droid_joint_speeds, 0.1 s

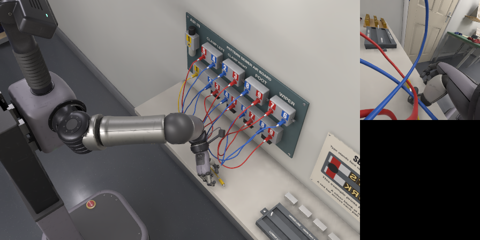R joints 105 43 29 99 77 84 30, 416 -369 24, 32 -42 -85, -79 -61 0, 18, tips 14 18 90, 14 61 91, 6 37 62, -8 34 56. Torso joints 769. Base. Camera -102 -914 1269, 36 52 -77, 80 -60 -4

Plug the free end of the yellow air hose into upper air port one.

[-0.16, -0.04, 0.02, -0.24, -0.01, -0.15, -0.08, 0.77, 0.000, 0.000, 0.000, 0.000, 0.000, 0.000, 0.000, 0.000, 0.000, 0.000, 0.000, 0.000, 0.000, 0.000, 0.000, 0.00]
